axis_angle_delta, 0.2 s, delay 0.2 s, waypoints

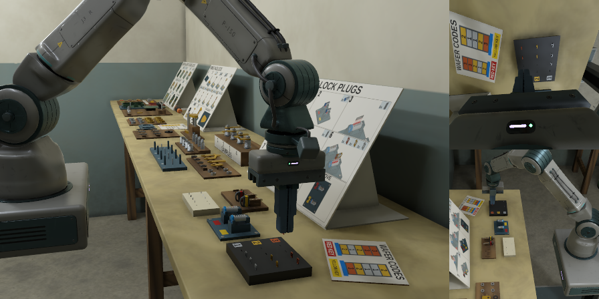R 481 -330 61, 1 1 -100, -100 -1 -1, 0. Camera 205 -948 331, 27 94 -22, 96 -27 0

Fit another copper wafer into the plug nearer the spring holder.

position: -1.7 8.8 1.0; rotation: 0.55 0.83 0.06 0.4
